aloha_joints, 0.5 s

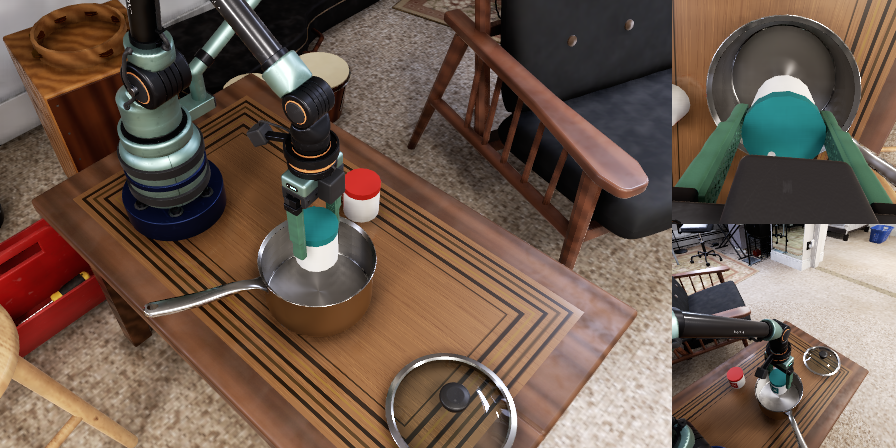R joints -6 2 127 50 0, 325 37 148, 1 0 -100, 11 -99 0, 65. Camera 752 -361 836, -46 47 -75, 72 69 -1
[-0.113, 0.041, 2.210, 0.879, 0.000, 0.81]

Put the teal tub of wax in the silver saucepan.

[-0.115, 0.302, 2.261, 0.566, 0.001, 0.68]
